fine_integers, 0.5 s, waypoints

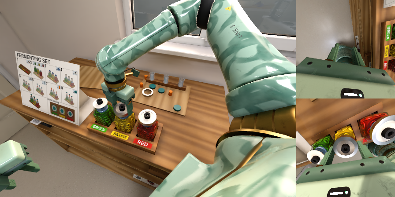R 448 -169 151, 1 1 -100, -94 -34 -1, 70. L 402 149 169, 17 2 -98, 9 -100 0, 40. Base. Head -40 45. Camera 143 -52 519, 54 -45 -71, -64 -77 0
44811,-16884,15119,-25581,18045,1,7006,40249,14910,16871,-31186,-1419,-2740,4033,0,0,0,-6974,7868

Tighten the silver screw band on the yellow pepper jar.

44860,-16951,14935,-27068,15913,42,8406,40257,14889,16847,-31185,-1418,-2734,4033,14,4,2,-6972,7868
